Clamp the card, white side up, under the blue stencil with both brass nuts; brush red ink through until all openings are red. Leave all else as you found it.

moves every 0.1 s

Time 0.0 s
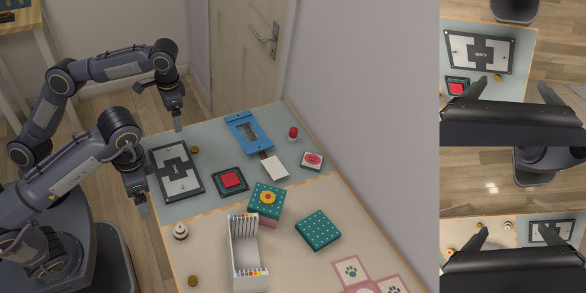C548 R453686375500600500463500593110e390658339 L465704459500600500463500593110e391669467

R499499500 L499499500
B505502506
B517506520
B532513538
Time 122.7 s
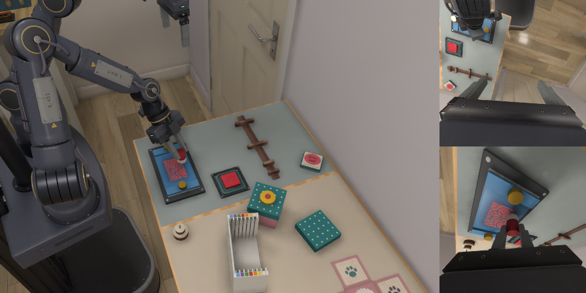C548 R473722434539588472558500581026e396616432 L469655497500600500447500584110e395620491

R517501450
R509501471
hold
hold
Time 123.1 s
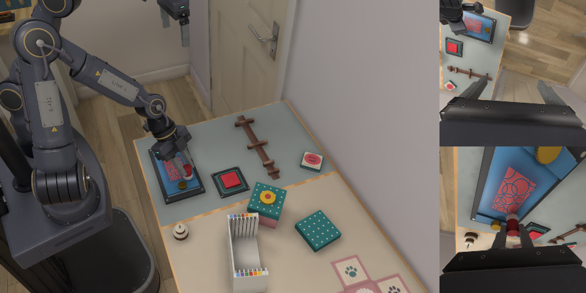C548 R478722421539588472558500581026e401614428 L469655497500600500447500584110e395620491

hold
R500496498
R501489498
R506480499
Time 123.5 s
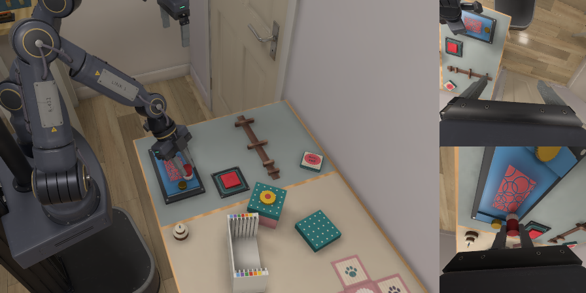C548 R478720421539588472558500581026e400613427 L469655497500600500447500585110e395620491

R513475499
R529481498
R543490498
R551497497
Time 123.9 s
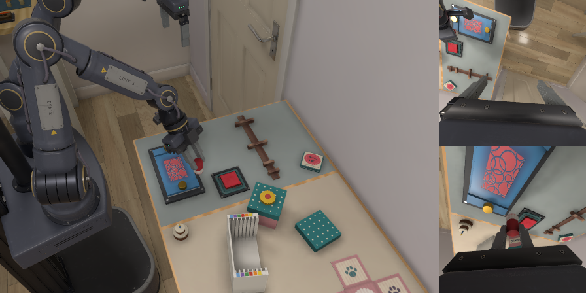C548 R489713420538588472558500581026e407612424 L469655497500600500447500585110e395620491

R551499497
R544503497
R535506498
R521510500
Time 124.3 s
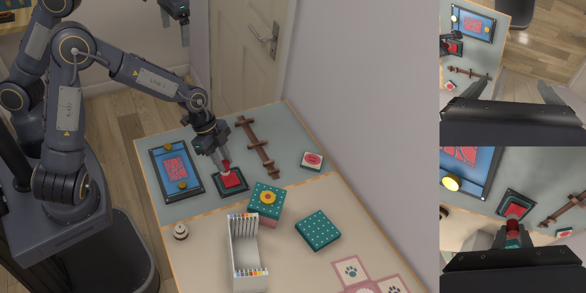C548 R508714419538588472558500581026e422616426 L469655497500600500447500585110e395620491

R507511500
R499507500
hold
hold
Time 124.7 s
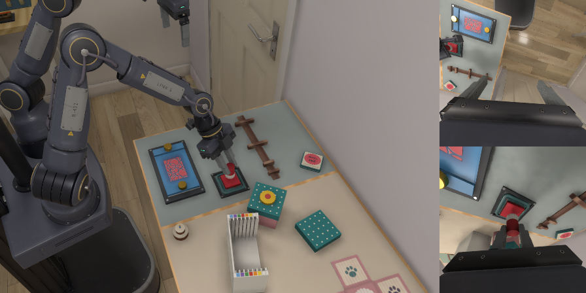C548 R509717419539588472558500581026e425617428 L469655497500600500447500585110e395620491

hold
R498504500
R498508501
R498511501
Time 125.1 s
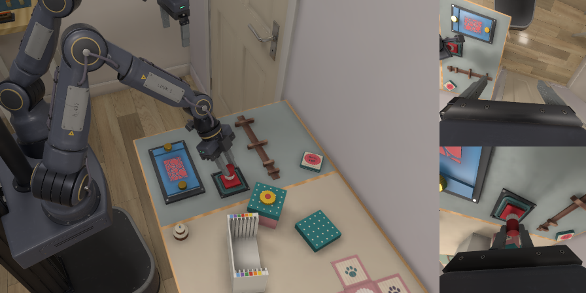C548 R509720419539588472558500581026e426618429 L469655497500600500447500585110e395620491

R497510500
R494506498
R493502497
R497501495
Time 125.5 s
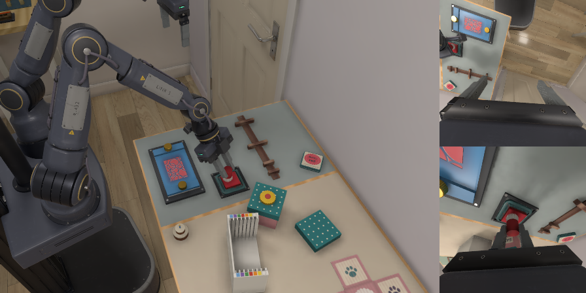C548 R508721419539588472558500581026e426619430 L469655497500600500447500585110e395620491

R503501494
R508501498
R508501503
R503501508
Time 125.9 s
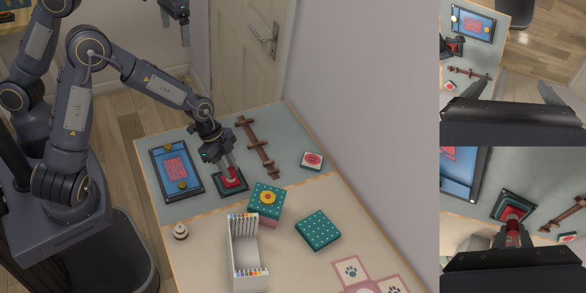C548 R510721419539588472558500581026e428619430 L469655497500600500447500585110e395620491

R498501509
R492501507
R489501502
R490501496
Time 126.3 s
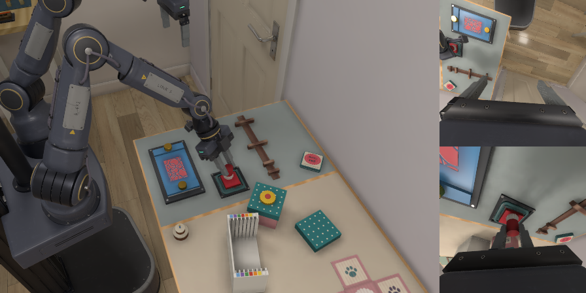C548 R508721421539588472558500581026e426619431 L469655497500600500447500585110e395620491

R494501491
R500501490
R505501491
R509501497
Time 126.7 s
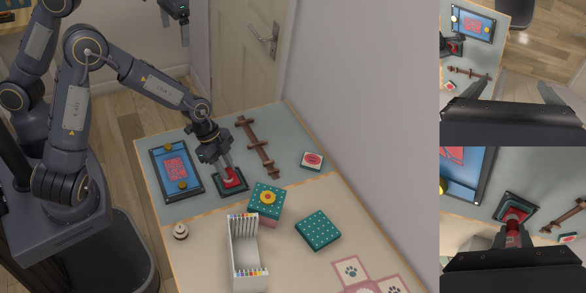C548 R509721418539588472558500581026e426619429 L469655497500600500447500585110e395620491

R509501503
hold
hold
hold
R499495500
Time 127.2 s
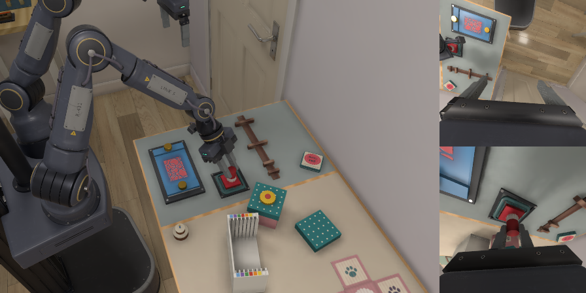C548 R511721419539588472558500581026e428620430 L469655497500600500447500585110e395620491

R498486500
R493473500
R484466501e477483481
R467473502
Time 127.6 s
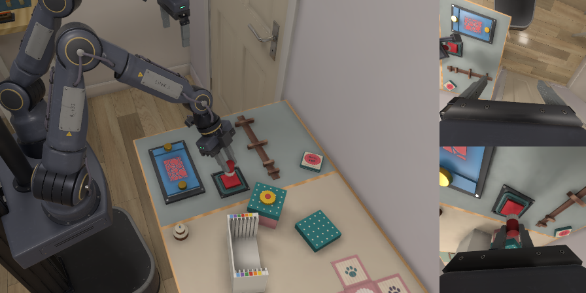C548 R508713419539588473558500581026e422615425 L469655497500600500447500585110e395620491

R452485503
R442495504
R442501504
R450511503
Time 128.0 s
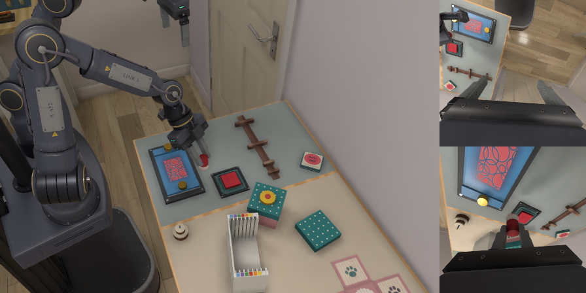C548 R487709421539588473558499581026e404610420 L469655497500600500447500584110e395620491

R462519502
R479521501
R492518501
R499510500
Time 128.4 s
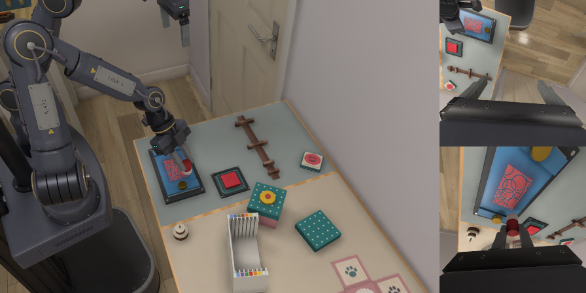C548 R477717422539588472558500581026e399612424 L469655497500600500447500585110e395621491

hold
R499500499
hold
hold
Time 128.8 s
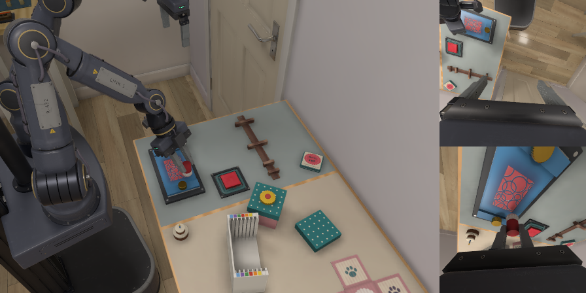C548 R477718422539588472558500581026e400612425 L469655497500600500447500585110e395620491

R499503500
R499507500
R499509500
R498509503
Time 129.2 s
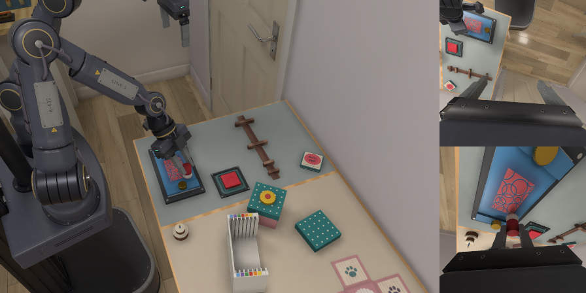C548 R477721422539588472558500581026e401613427 L469655497500600500447500585110e395620491

R492505520
R484502539
R480501551
R478501549
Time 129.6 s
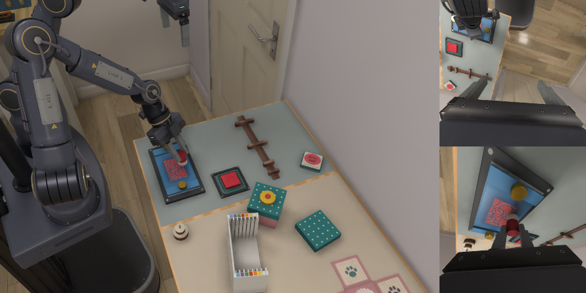C548 R472722437539588472558500581026e396616433 L469655497500600500447500585110e395620491

R474501526
R469501503
R466501489
R469501484
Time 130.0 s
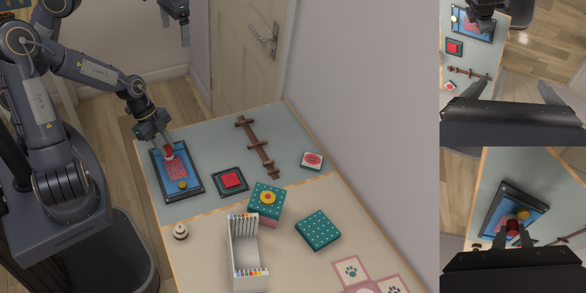C548 R460722439540588472558500582026e386617431 L469655497500600500447500585110e395620491

R487502471
R506502456
R518502447
R521502449
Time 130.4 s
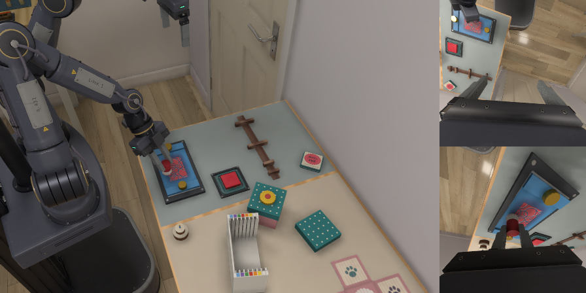C548 R462722423539588472558500581026e387613425 L469655497500600500447500584110e395621491

R524501470
R527501494
R529501506
R524501509
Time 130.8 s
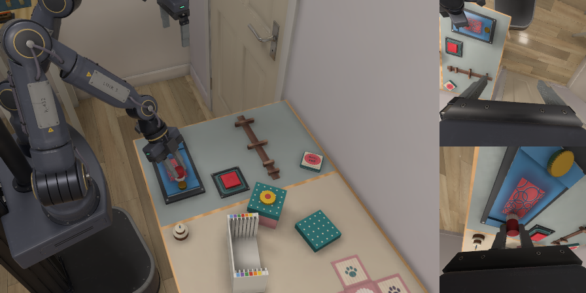C548 R473722420539588472558500581026e397613426 L469655497500600500447500585110e395621491

R506501524
R488501542e489509515
R478501555e481511517
R477501553e483511516
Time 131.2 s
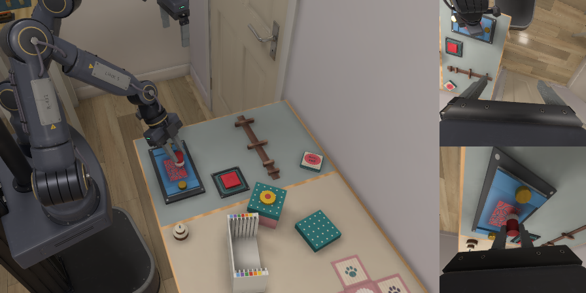C548 R469722437539587472558500581026e394616431 L469655497500600500447500585110e395621491

R481501532
R487501507
R500501477
R512501455
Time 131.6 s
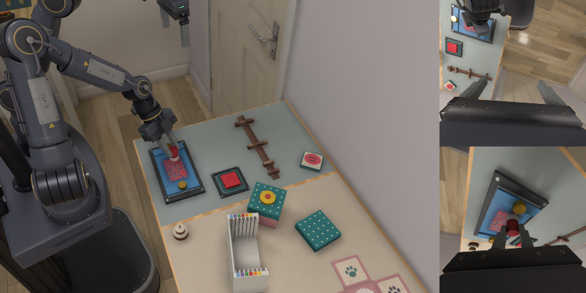C548 R467722437539588472558500581026e391617432 L469655497500600500447500585110e395620491

R519501443
R519501444
R509501461
R497501485
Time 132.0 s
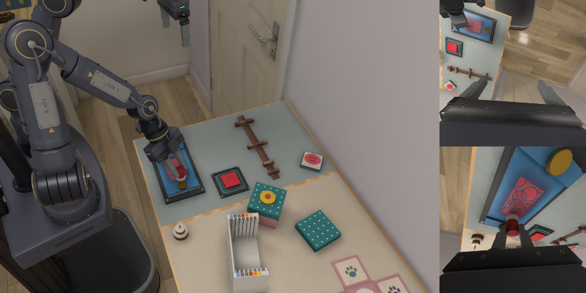C548 R472722419539588473558500581026e397612425 L469655497500600500447500584110e395620491

R486501516
R480501540
R478501555
R478501554
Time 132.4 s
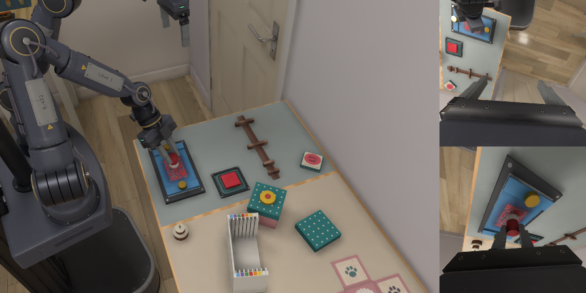C548 R465722435539587472558500581026e391615430 L469655497500600500447500585110e395620491

R482502533
R488501508
R501501477
R513501455
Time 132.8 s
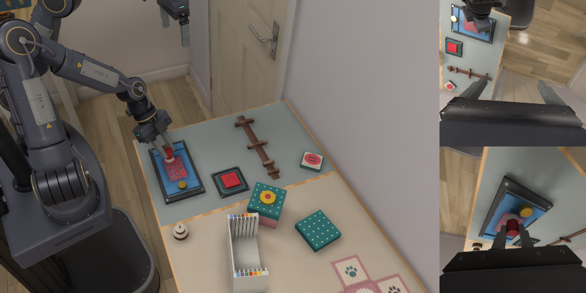C548 R463722435539588472558500581026e387616430 L469655497500600500447500585110e395620491

R520501443
R519501444
R509501462
R498501485
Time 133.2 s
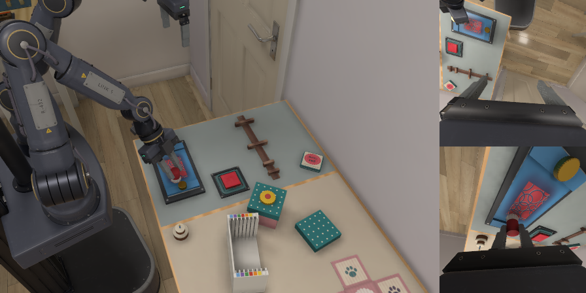C548 R469722418539588473558500581026e394612424 L469655497500600500447500584110e395620491

R487501517
R480501541e484508512
R477501555e482511515
R478501552e484511515
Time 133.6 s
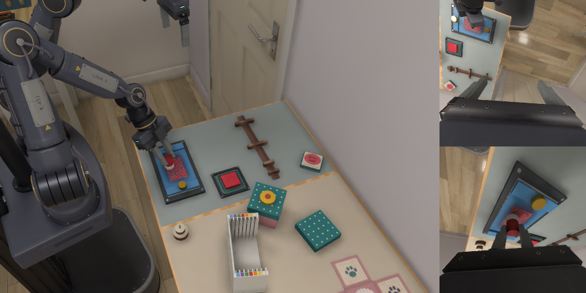C548 R462722434539587472558500581026e388615428 L469655497500600500447500584110e395620491

R482502533e488508509
R488502508e494501500
R501502478
R513501455
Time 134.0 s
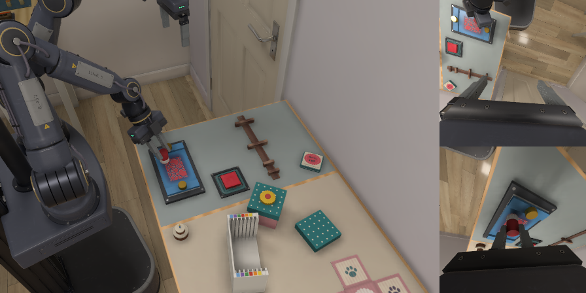C548 R459722434539588472558500581026e385616428 L469655497500600500447500585110e395620491

R520501442
R520501444
R512502464
hold
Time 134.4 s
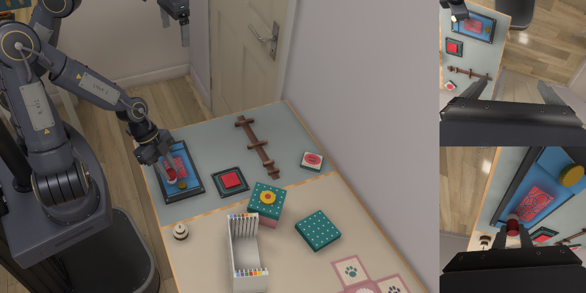C548 R466722417539588473558500581026e392611422 L469655497500600500447500585110e395620491

R500502495
hold
R499501497
R499496498
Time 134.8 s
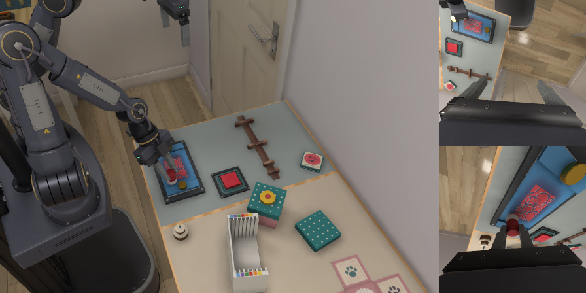C548 R466722417539588472558500581026e392611422 L469655497500600500447500584110e395620491

R500488498500500500500
R505477502500498500500
R512470505500495500500
R526476513500493500500
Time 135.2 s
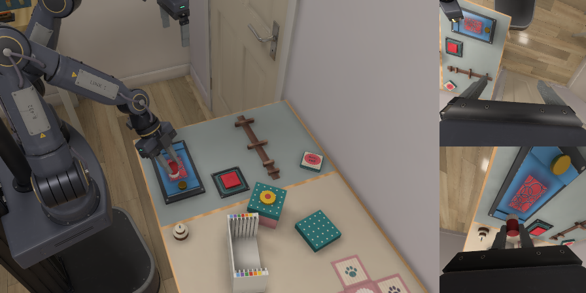C548 R469712418540588474554500584026e390609415 L469655497500600500447500585110e395620491

R540486519500491499500
R548494523500491499500
R549497524500491499500
R549499524500491500500
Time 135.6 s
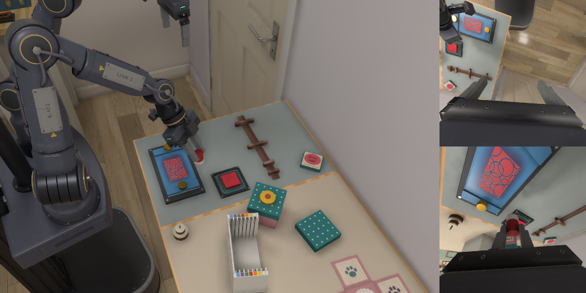C548 R489710427543588479544500590026e404609418 L469655497500600500447500585110e395620491

R548499524500491500500
R548499524501492499500
R549499525501492499500
R549499524500491500500
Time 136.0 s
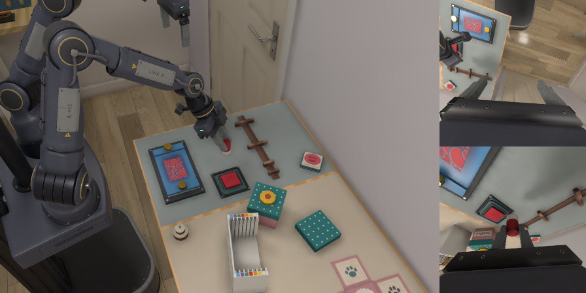C548 R510710437545588484533500594026e420614423 L469655497500600500447500585110e395620491

R548499524500491500500
R548499524501491499500
R548499525501491499500
R548499525501491500500
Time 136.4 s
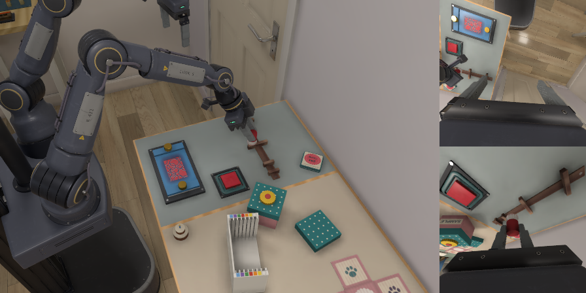C548 R530710447547588490521500598026e436621426 L469655497500600500447500585110e395620491

R548499524500492500500
R549500524500491499500
R549501525500491499500
R547503525501491499500
